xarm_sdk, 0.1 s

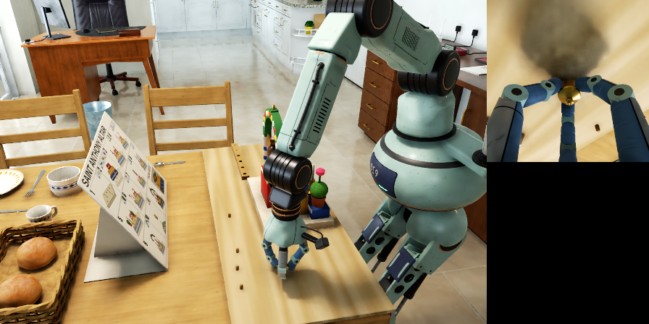R 439 276 34, 0 0 -100, 99 16 0, 21, tips 0 -16 146, 16 10 146, -17 10 146. Base. Camera 636 922 663, -15 -87 -47, -98 18 -2
arm.set_servo_cartesian([438.8, 276.0, 33.6, 179.9, 0.1, 99.5])
arm.set_gripper_position(124)
arm.move_thumb(0.0, -16.2, 146.3)
arm.move_index(16.1, 9.7, 146.4)
arm.move_middle(-17.2, 10.3, 146.3)
base.move(0.0, 0.0, 0.0)

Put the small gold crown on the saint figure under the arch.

arm.set_servo_cartesian([438.0, 275.4, 55.6, 179.9, 0.1, 100.5])
arm.set_gripper_position(37)
arm.move_thumb(0.0, -12.3, 145.2)
arm.move_index(10.0, 6.1, 144.0)
arm.move_middle(-13.2, 7.0, 143.7)
